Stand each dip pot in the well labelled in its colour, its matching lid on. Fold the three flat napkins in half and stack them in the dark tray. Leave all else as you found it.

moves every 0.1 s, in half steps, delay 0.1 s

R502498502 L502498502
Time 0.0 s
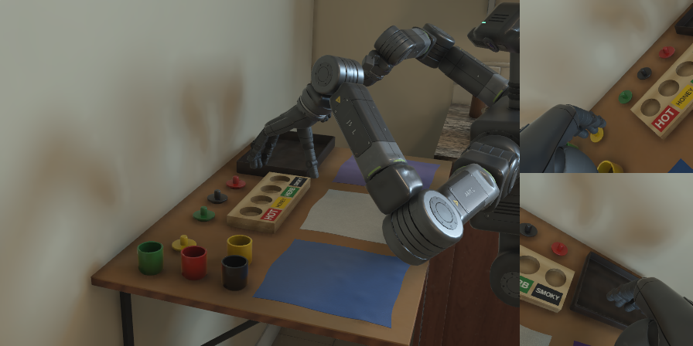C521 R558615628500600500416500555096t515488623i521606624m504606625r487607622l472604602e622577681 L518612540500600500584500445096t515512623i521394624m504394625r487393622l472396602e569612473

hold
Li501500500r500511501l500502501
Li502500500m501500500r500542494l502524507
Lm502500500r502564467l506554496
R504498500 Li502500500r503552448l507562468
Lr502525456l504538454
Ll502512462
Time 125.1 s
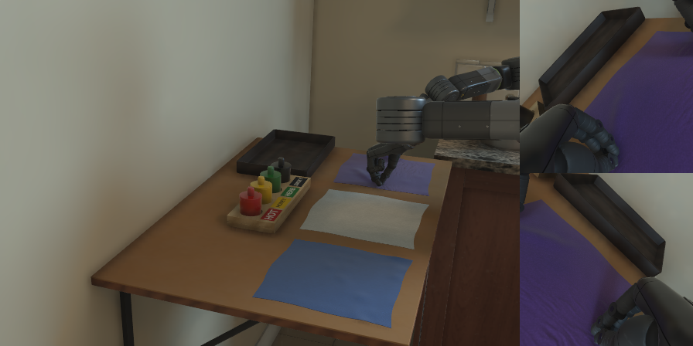C521 R604656680498600501402498521000t516545624i524550626m507546624r490542557l478542551e698601713 L585656632497600500582502443000t518451623i524443624m508452625r490458556l478459551e573590547

Rr500501499 L500500498r500498499
hold
Lr500499500
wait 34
R500494498 L500492500
R498488496t501521491 L502486500502500498500
R498482498t500513494i498495498m499497497r500499502l500499501 L502482500t499491496i498505499m498504497r500501502l500501501
R500482496t499505498i498497499m499500499r500499503l500499503 L502482498t498501499i499504500m499500498r500501503l501502506
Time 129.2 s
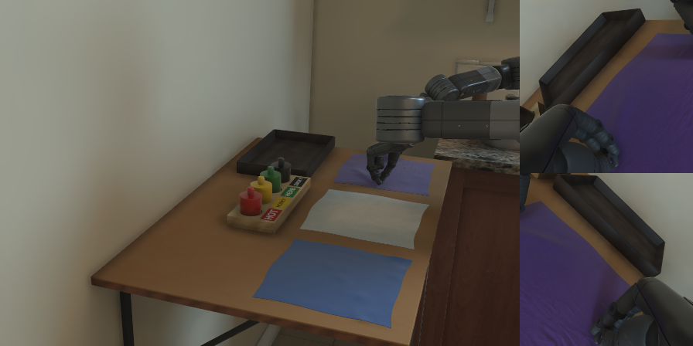C521 R603655680498600501402498521000t516545624i524550626m507546624r490543556l478541551e697601713 L585655632498600501582502443000t518451623i524443625m507452625r490457556l478459551e573590547

Rt499493500i500505500m500510501r500498508l501497506 Lt497514501i500497501m499489501r500502508l501502505
R502492498t499485500i500507499m500514501r500499505l501498507 Lt497520501i500491500m500486501r500501505l500501504
Rt499480500i501516499m500518501 Lt498524502i501489500m501478502l500500502
Rt500479500i500517499m499521501r500500502 L500498498t499522501i500483500m500479501r500500502l500500502
Rt500481500i500523500m499520501r500500502l500500501 Lt500520500i500481500m500480500
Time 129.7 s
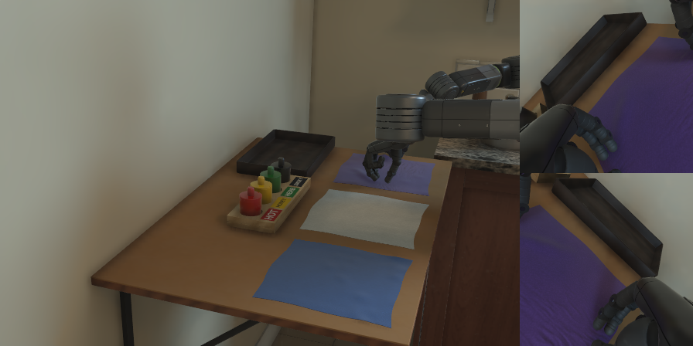C521 R604653680498600501402498521024t515526624i525564625m506566625r490541563l479539559e698600713 L585654632498600501582502443030t515476625i524432625m507431625r490459563l478461557e573589547

Rt500482500i499521500m500519500r500500502 Lt500519500i500480500m499481500r500500502l500500502
Rt499482500i499520500m500518500r500500502 Lt500519500i500481500m499482500
Rt499482500i500518499m500518499 Lt500518500i500482500m500482500r500501501
Rt500482500i500518500m500518500 Lt500514500m500485500r500501501l501500501
Ri500511500 Lt500509499
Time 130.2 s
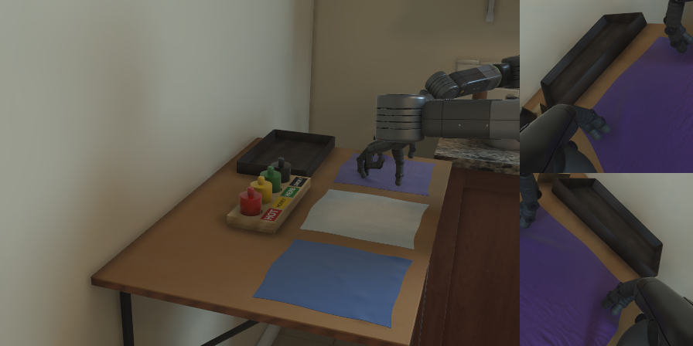C521 R603653680498600501402498521083t515498625i524596626m506596625r490541566l478539559e698600713 L585654632498600501582502443088t515505625i524401626m506402626r490459565l478461559e573589547

Ri500506500 Li500496500
Rt500498500
hold
hold
hold
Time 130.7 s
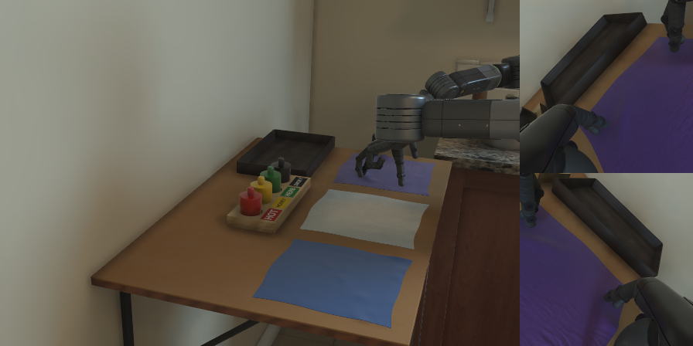C521 R604653680498600501402498521096t515491624i524602626m506602626r490541566l478539559e698600713 L585654632498600501582502443096t515508624i524397625m506398626r490460566l479461560e573589547

R496504494 L502502500
R490508493500500498500 L502508504500500498500
R488512493 L502512506
R492510494 L502512504
R496510496 L502508502
R500506496 L502506500
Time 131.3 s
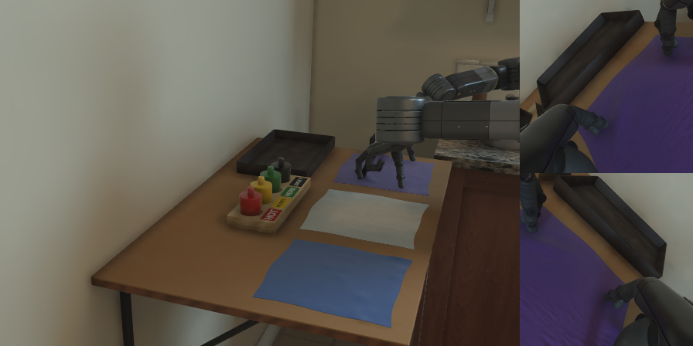C521 R601656679499600501402499521096t515491624i524602626m506602626r490541566l478539559e695602712 L585656634499600501582501443096t515508624i524397625m506398626r490460566l479461560e574591548

L502502498
R502502498
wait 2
Rt500502500i500499500m500498500 Lt500498501i500501500m500502500
Rt500504501 Lt500495501
Rt500513503i499496501m500494500r500500498l501501498 Lt500487502i499504501m500505500r500500498l500500498
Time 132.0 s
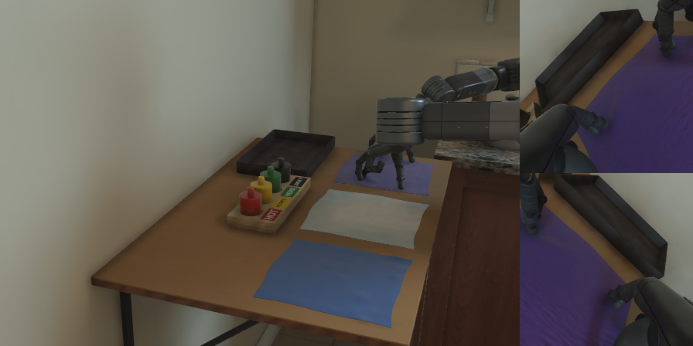C521 R601656679499600501402499521095t515492624i524601626m506602625r490541566l478539559e695602712 L585657634499600501582501443095t515508624i524399626m506398625r490460566l479461560e574591548

Rt501522503i499492502m500489500r500500497 Lt501479503i499507502m500509501r500500497
Rt501524503i499491502m500488500l501501497 Lt501478502i499509502m500510500l501500497
Rt501522501i500492501r500500497 Lt501481501m500508500r500500497
Rt501518500i500494500m500495500r500500497l500500498 Lt501484500i500505501m500505500r500500497l501499498
Rt501515499i500495500m500496500l500500498 Lt501485499i500504500m500505500l500500498
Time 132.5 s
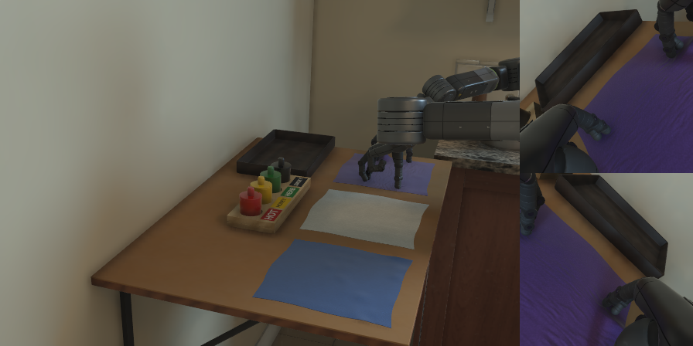C521 R602656679499600501402499521070t514506626i523592628m506590625r490541562l479540556e695602712 L586656633500600500582501442069t515492627i523408628m506409626r490460562l479461556e574591548

R494504500i500497499r500500497l500500498 Lr500500497l500500498
Rt501513499i500497500m500497500l500501498 Lt501488498i500504499l500500498
Rt501510499i500498499r500501497l500501498 Lt501488498i500504499m500503499r500499497l500499498
Rt501508499l500501498 Lt501489498i500504499m500504499l500499498
Rt501505499r500501498l500501498 Lt501489497i500508498m500509499l500499498
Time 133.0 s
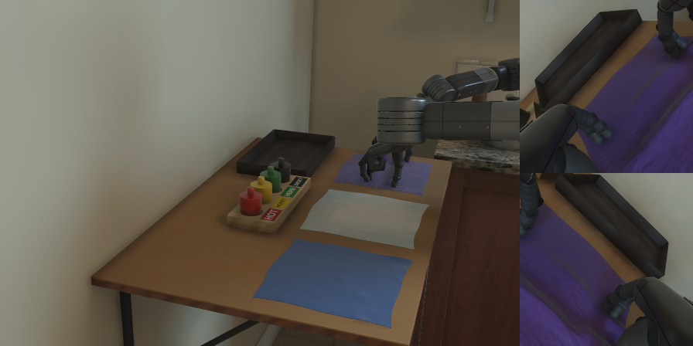C521 R602656679500600500402500521060t514511626i523586627m506585625r490541558l478541553e695602712 L586656634500600500582501442053t515482625i523414627m506414625r491459558l479460553e574591548

Rt501504499 Lt501493498r499499499
Rt501502499i501500499r500500501l500500501 Lt500501499i500502499m500502500r499500501l500500501
Rt501498500i501502499m500503500r500499504l501499504 Lt499514501i501495500m500494501r500500504l500501503
Rt501495500i501504499m500504500r500499508l501498507 Lt499519501i501492500m500490501r500501508l501502507
Rm501505500 Lt499519501i501492500l500501505
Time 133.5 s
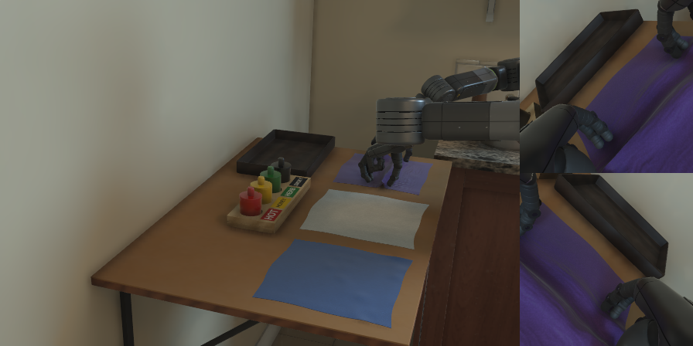C521 R601656679499600501402499521063t515509624i524587625m506586625r490541560l479541554e695602712 L585656634499600501582501443048t515480624i523417626m506418625r490459560l478460554e574591548

Rt500495500m500502500l500499504 Lt500517500m500494500l500501504
Rm500501500r500500502 Lt500515500r500500502l500500502
Rt501495500 Lt500512499m500499500
Rt501498500i500498500m500498500 Lt500503500i500502500m500502500
Rt501504500i500497500 Lt500492500m500503500
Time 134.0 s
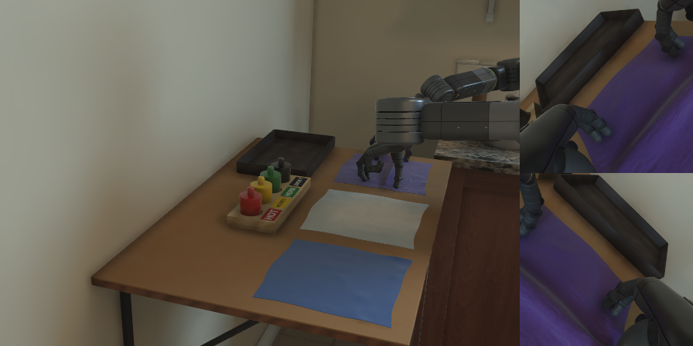C521 R601656679499600501402499521067t515507625i524589625m506589625r490540566l479539559e694602712 L585656634499600501582501443073t515499624i524411625m506411625r490460566l478461559e574591548

Rt501509500i499495501m500496500r500500498l500500498 Lt501482500i499506500m500507499r500500497l501499498
Rt500499500i500499500m500499500r499500500l500500501 Lt501474499i499509500m500511499
Rr500500501l500500501 Lt502475498i499509500m500510499r500500497l501500497
Lt501483498i500507499m500507499r500500497l500500498
Rt501496500 Lt500514500i501493500m500493501r500500502l500500502
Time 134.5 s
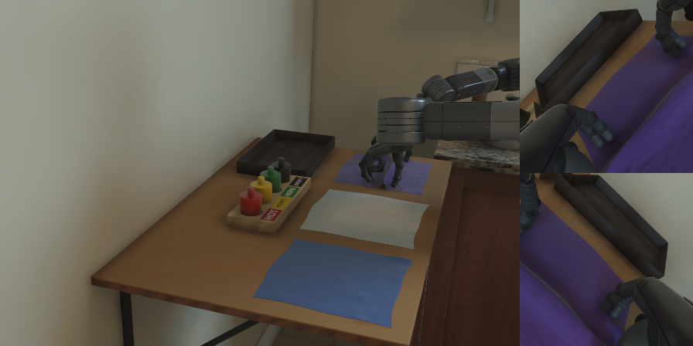C521 R602656679499600501402499521062t514509625i524586625m506586625r490540566l478539560e695602712 L586656634499600501582501443040t515476623i523421625m506422624r490460563l479460557e574591548

Lt499522501i501490500r500500502l500500502
Li501488500r500499503l500501502
Rt501497500 Lt500515500i500496500m500497500r500500502l500500501
Lt500511500i499500500l500500501
R502498498 L502498498i500502500
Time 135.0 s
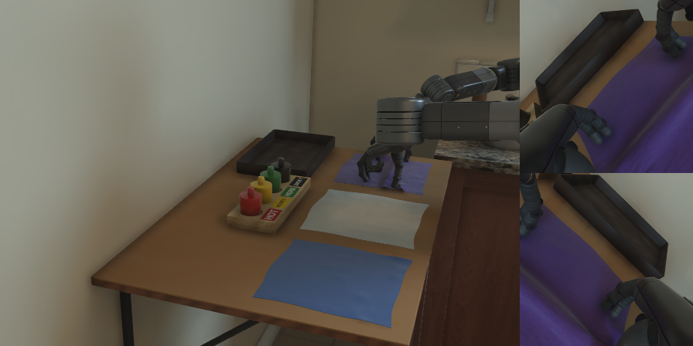C521 R601656679499600501402499521064t515507624i524587625m506586625r490540566l478539560e695602712 L585656634499600501582501443065t515493624i524411625m506414625r490460566l479461559e574591548

Lt501506500m500499500
Li500501500
Lt501502500
Lt500501500
Lt500499500
hold
Rt500500499 L500496498i500498500m500498500
L500490498
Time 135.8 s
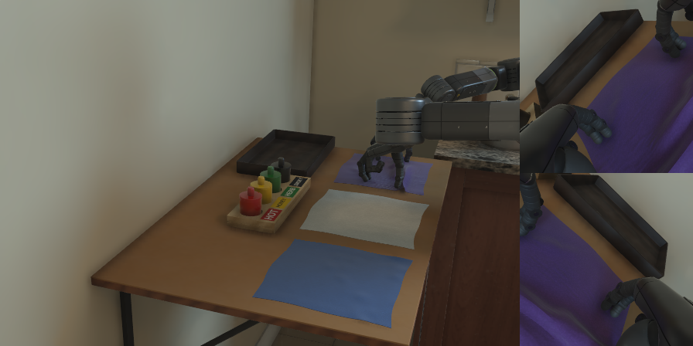C521 R601656679499600501402499521065t515506624i524587625m506586625r490540566l478539560e695602712 L585656634499600501582501443070t515497624i524413625m506413625r490460566l479461559e574591548

L500482498500500498500i500498500m500498500
L502474496t500499500
Rt500501501 L502470496t500502500i500495500m500495500
L502468496t500504500i500494500m500494500
Rt500503501i500499500 L502470498t500502500i500497500m500497500
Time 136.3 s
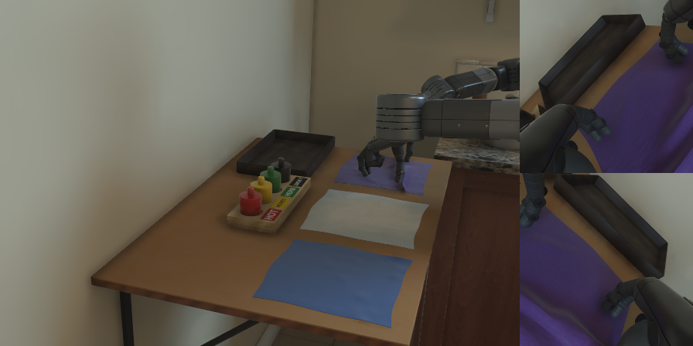C521 R601656679499600501402499521065t515507624i524587625m506586625r490540566l478539560e695602712 L585651634500600500582500442076t515499624i524407625m506408625r490460566l479461559e573588547

Rt500508500i500496500m500497500r500500499l500500499 L500476498t500507500i500494500m500494500
R500498498t500515499i499493500m500494499r500500497l501500497 L500484498i500494500m500494500
Rt500502500i500499500m500498500r499500500l501500500
Rt500497500r500500501
Rt500495500i500501500m500500501
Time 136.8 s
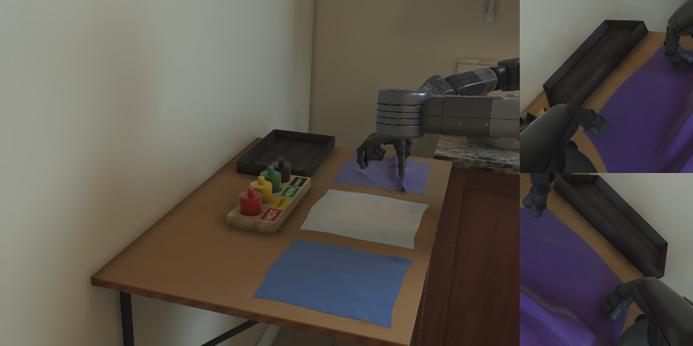C521 R601656679499600501402499521055t515513624i524583625m506583625r490540566l479539559e695602712 L585648634500600500582500442090t515506624i524400625m506401625r490460566l479461559e573587547

Ri500499500
Rt500499500
Rt500503500i500499500m500499499
Rt500512499i500495500m500494499r500500498l500500498
Rt501520497i499491499m500491498r500500497l500500497
Rt501521497i499490499m500490498
Rt500495501i500500501m500500501r500500502l500500502
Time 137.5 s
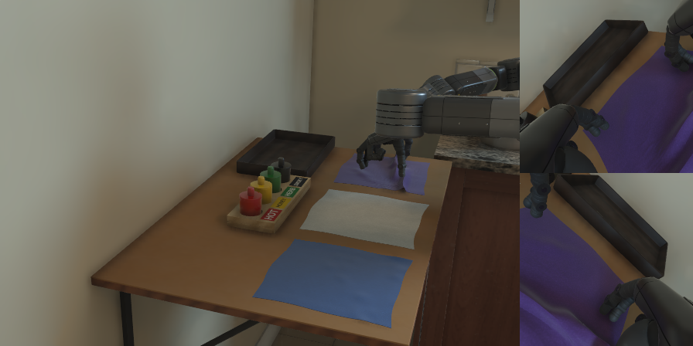C521 R601656679499600501402499521036t516525623i523576625m506576624r491540564l479539557e695602712 L585648634500600500582500442090t515506624i524400625m506401625r490460566l479461559e573587547

Ri501503501r500500502l500500502
hold
Rt500493501l500500501
Rt500495500
Rt500497500i500498500m500498500
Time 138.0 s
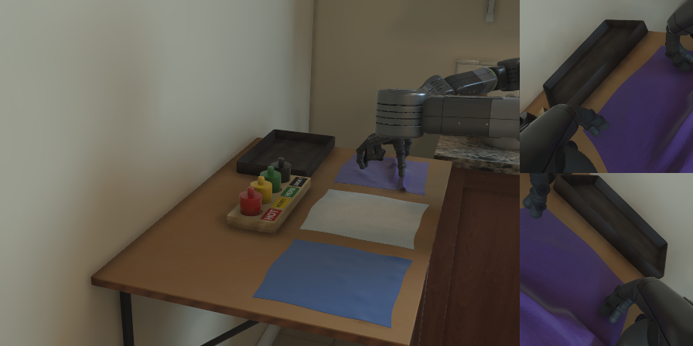C521 R601656679499600501402499521045t515517624i524577625m506577625r491540566l479539560e695602712 L585648634500600500582500443090t515506624i524400625m506401625r490460566l479461559e573587547

hold
Rt499500500i500499500
Rt500502500i500499500
Rt501511499i499495499m500495499r499500499l500500498
Rt501519496i499491498m500491497r500500497l501500497
Rt502522495i499489498m500490497r500500497
Rt501516496i500491499m500491498r500500497l501501497
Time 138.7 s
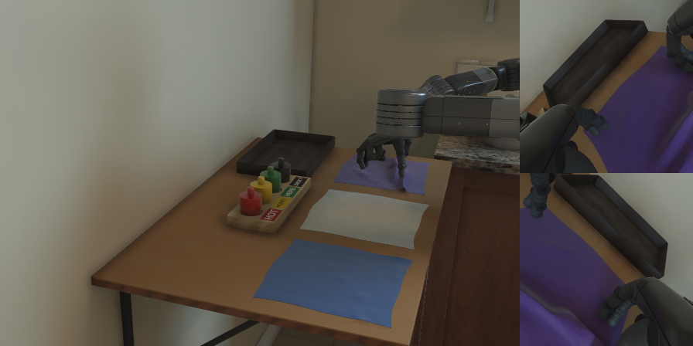C521 R601656679499600501402499521025t516530622i523569624m506569624r490540564l479539558e695602712 L585648634500600500582500442090t515506624i524400625m506401625r490460566l479461559e573587547

Rt499490503i501504501m500503502r500500503l500500502
Rt498486505i501505502m500504503r500500502l500500502
Rm500505502
Rr500500502l500500501
Rt500497500l500500501
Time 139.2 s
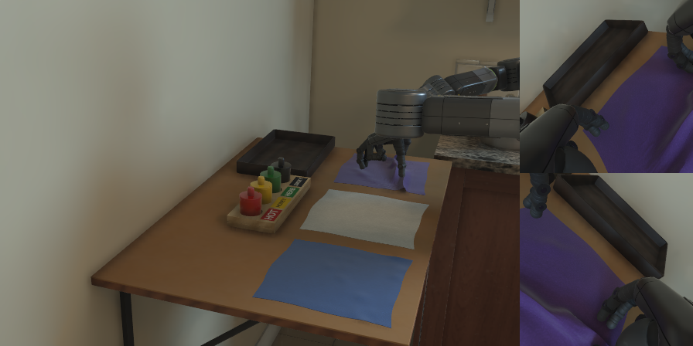C521 R601656679499600501402499521029t515526625i524570626m506569625r490540566l479539559e695602712 L585648634500600500582500443090t515506624i524400625m506401625r490460566l479461559e573587547

Rt500497500
hold
Rt500497500
Rt500501500i500497500m500498500
Rt500504499i500497499r500500499
R502498496t500499500i500499500m501500500
Rt500503500i500498500m500499500
Rt501508499i499496500m500496499r500500498l500500498
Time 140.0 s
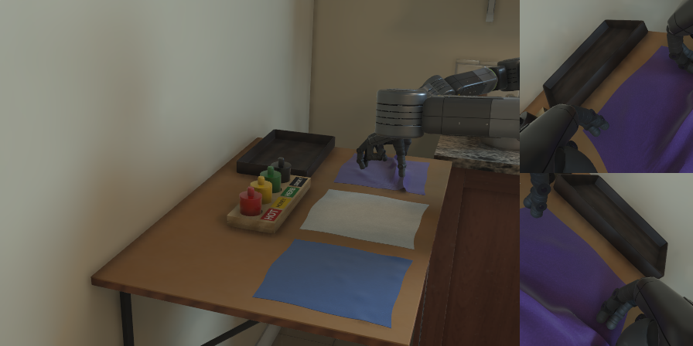C521 R601656679499600501402499521027t515526624i524567625m507568625r490540566l479539559e695602712 L585648634500600500582500442090t515506624i524400625m506401625r490460566l479461559e573587547

Rt500501500i500497500m500497500r500500501l500500501
R502498498t501503500r500500501l500500501
Rt500497501m500501501l500500501
Rt500500501m500499500
Rt500506499i499496499m500496499r500500499l500500499
R504498496t501515496i499491498m500492497r500500497l501500497
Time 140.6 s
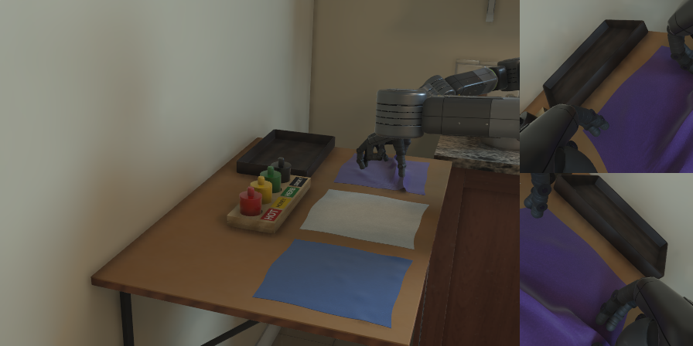C521 R601656679499600500402499521018t515531624i524564625m506564625r490540566l478539560e695602712 L585648634500600500582500443090t515506624i524400625m506401625r490460566l479461559e573587547

Rt500501500i500498500m500498500r499500500l501500500
Rt500501500i501500500m500499500
Rt500505499i500498500m500497500r500501498l500500499
Rt501516494i499493497m499493497r500500497
Rt499495501i500502501m500502501r500500499l500500499
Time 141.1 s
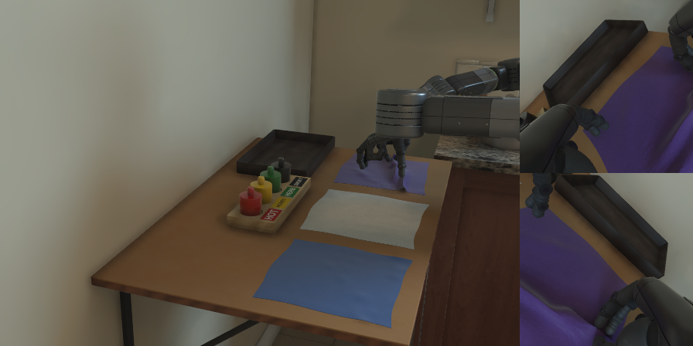C521 R602656679499600501402499521001t516542622i523557624m506558623r490541563l479539558e695602712 L585648634500600500582500442090t515506624i524400625m506401625r490460566l479461559e573587547

Rt499493503i500499501m500499502r500500503l500500502
Rt500499501i500500501m500500501r500500502l500500501
Rt502512496i499494498m500494498r500501498l500501499
Rt500499500i500501500m500500501r500500499l501500500
Rt500499500i501500500m500500501r500500501
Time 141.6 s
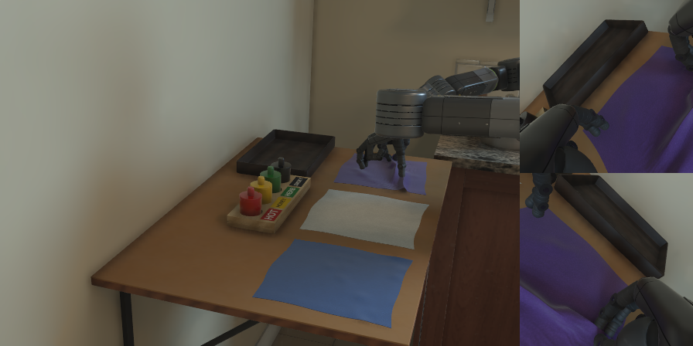C521 R602656679499600501402499521000t516541622i523556624m506557624r490541564l479540558e695602712 L585648634500600500582500443090t515506624i524400625m506401625r490460566l479461559e573587547

Rt500506498i500497499m500497498r500499500l501500500
Rt502516494i499492497m500493496r500500497l500500497
Rt502516494i498492497m500493496r500500497
Rm499493497r500500497
Rr500500497l501501498
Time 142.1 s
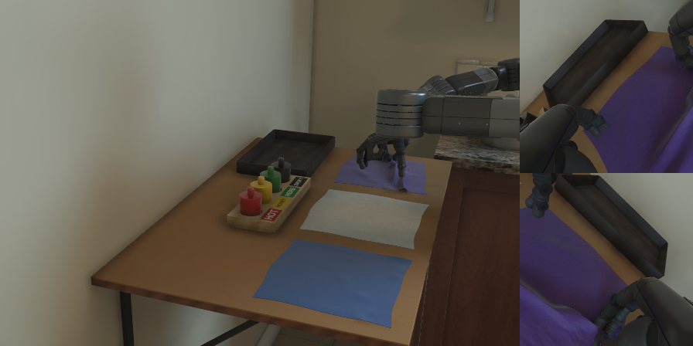C521 R602656679499600501402499521000t515542622i523556624m507556624r490540562l479539556e695602712 L585648634500600500582500442090t515506624i524400625m506401625r490460566l479461559e573587547

Rl501501498
Rt502515494r500501497l501501498
Ri499492497r500501497l500500498
Rl500500498
Rm500492496l500501498
Rr499501499l500501499
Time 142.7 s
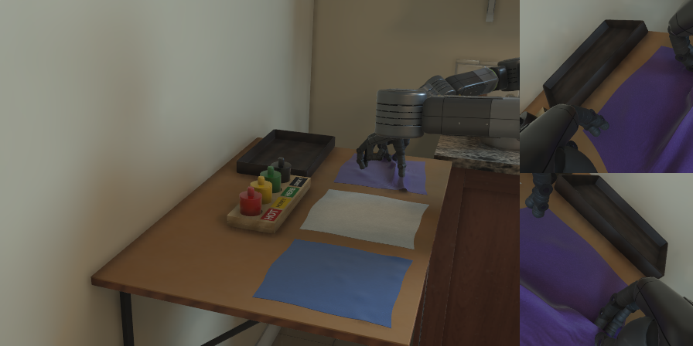C521 R602656679499600501402499521000t515542622i524556624m506556624r490541557l479541551e695602712 L585648634500600500582500443090t515506624i524400625m506401625r490460566l479461559e573587547

R502496498
Rr500501499l500501499
Rr500502499
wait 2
R500490498
R502484498
R502478498
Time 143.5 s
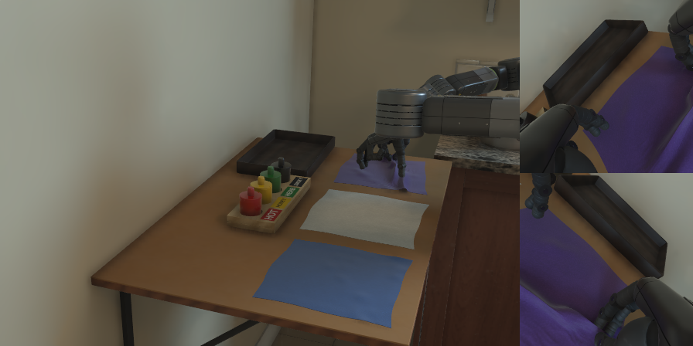C521 R602655679499600501402499521000t515542622i524556624m506556624r490543556l478542551e695602713 L585648634500600500582500442090t515506624i524400625m506401625r490460566l479461559e573587547

R502478498
R500476498
R500478498
R500478496
R500480498
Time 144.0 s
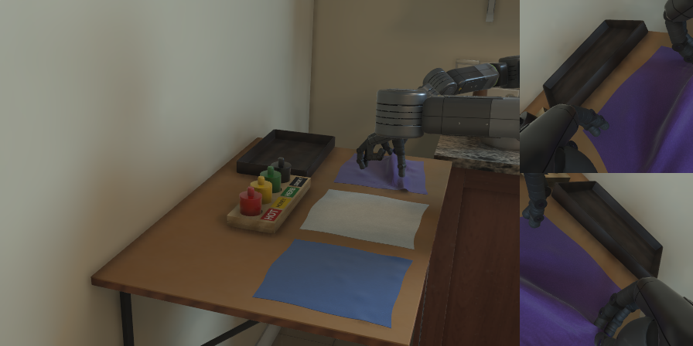C521 R602650679499600501402499521000t515542622i524556624m506556624r490543556l478542551e695600713 L585648634500600500582500442090t515506624i524400625m506401625r490460566l479461559e573587547

R502484498
R502492498
hold
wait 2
L504510498t500497500i500503500m500503500
L508520498t500494500i500505500m500505500
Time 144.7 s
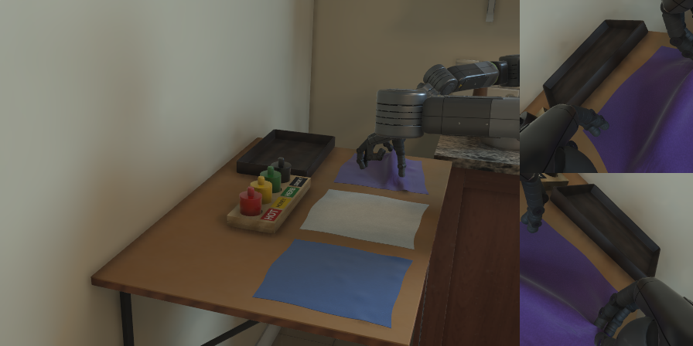C521 R602649679499600501402499521000t515542622i524556624m506556624r490543556l478542551e695600713 L585648634500600500582500443090t515506624i524400625m506401625r490460566l479461559e573587547

L512530495i500505500m500505500
L510528495t500495500i500505500m500505500e502512508
L508524498t500495500i500505500m500505500
L504516498t500497500i500501500m500502500
L502512498t500489500i500504500m500505500r500500498l500500499
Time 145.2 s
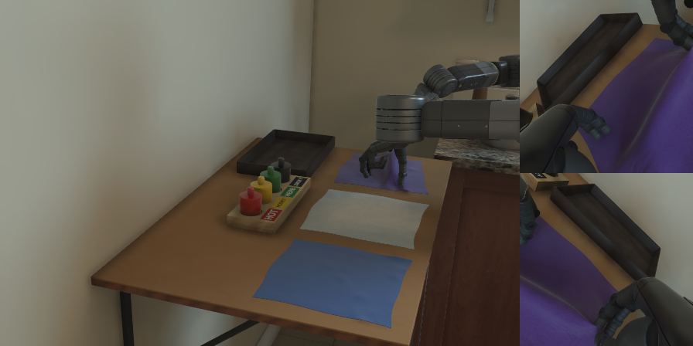C521 R602649679499600501402499521000t515542622i524556624m506556624r490543556l478542551e695600713 L587655634500600500582500442074t515497624i524409625m506408625r490460566l479461559e574590548

L500510496t500497500i500502500m500502500r499500500l501500500
L500506498t500492500i500506500m500505500r500500498l500500499
Lt500505500i500499500m500499500r500500501l500500501
Li500499500
Lt500506500
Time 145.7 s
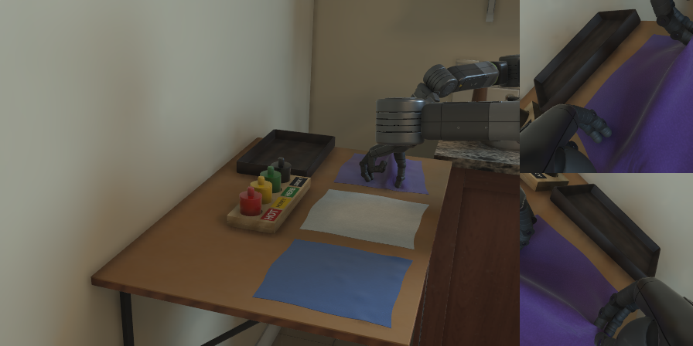C521 R602649679499600501402499521000t515542622i524556624m506556624r490543556l478542551e695600713 L587656634500600500582500443066t515492625i524412625m506412625r490460565l478461559e574591548

Lt500504500
Lt500497500i500501500m500501500
Lt500488500i500505500m500505500r500500498l501500498
Lt501480499i499509500m500509499r500500497
Lt501478498i499511500m500511499l501500497
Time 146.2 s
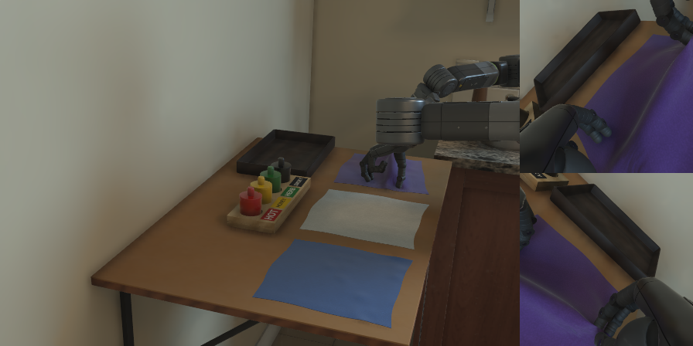C521 R602649679499600501402499521000t515542622i524556624m506556624r490543556l478542551e695600713 L587656634500600500582500442058t515488625i523415625m506415625r490460564l479461558e574591548

Lt501482498i500510500m500510499r500500497
Lt500491498i500508499m500508499r500500497l501500497
Lt500499500i500505499m500504500r500500498l500500499
Lt499508501i500499500m500498501r500500501l500500501
Lt499515502i501493501m500493502r500499504l500500503
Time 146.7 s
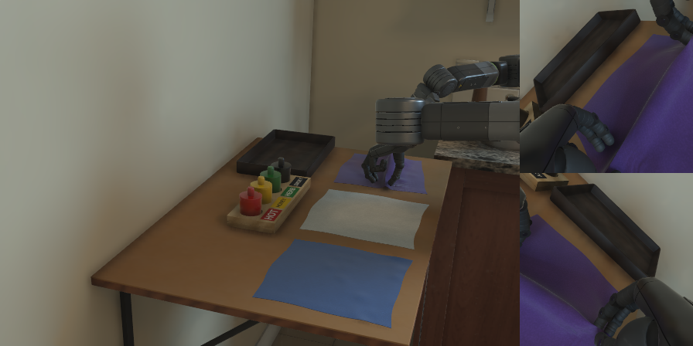C521 R602649679499600501402499521000t515542622i524556624m506556624r490543556l478542551e695600713 L587657634500600500582500442033t516473623i523426625m506426624r490460562l479461556e574591548

Lt499516501i501492500m500492501l500500504
Li501492500r500500502l500500502
Li500495500m500496500r500500502l500500501
Li500499500m500497500
Lm500497500
Lt500496500m500500501
